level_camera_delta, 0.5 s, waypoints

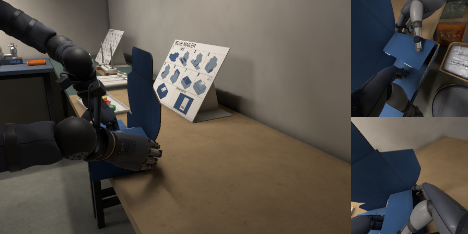R -107 303 612, -20 50 84, 97 21 11, 96, tips 21 -30 115, 24 111 122, 5 109 125, -13 107 122, -28 104 102. L -230 332 697, -38 93 4, -92 -38 9, 96, tips 15 12 123, 21 -106 124, 4 -101 126, -13 -107 122, -28 -104 102. Base. Camera 1170, 0 34 94, 100 -1 0

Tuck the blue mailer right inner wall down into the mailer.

R497510496502494486500t495501500i500497501m499491501r501499500l500500499 L495511504501500506500t500500500i500500500m498486499r500501500l500500500 B500500500
